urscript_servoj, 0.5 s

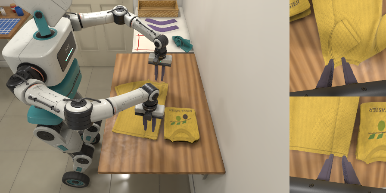R joints 99 31 -112 80 -79 74 -37, 542 -195 82, 1 0 -100, 99 -14 1, 28. L joints 93 24 -104 65 98 -79 -58, 582 175 82, 1 0 -100, -99 14 -1, 25. Torso joints 359. Base. Camera 563 -787 956, -5 68 -74, 100 7 0
servoj([1.7241, 0.5494, -1.9592, 1.3880, -1.3853, 1.2885, -0.6435]) # right
rq_move(200) # right
servoj([1.6223, 0.4185, -1.8214, 1.1375, 1.7033, -1.3768, -1.0145]) # left
rq_move(205) # left
set_torso([0.359])
set_base([0.000, 0.000, 0.0000])

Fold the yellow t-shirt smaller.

servoj([1.7979, 0.6463, -1.9754, 1.6679, -1.4107, 1.2909, -0.4611]) # right
servoj([1.7043, 0.5927, -1.8511, 1.5931, 1.6772, -1.3625, -0.7418]) # left
rq_move(199) # left
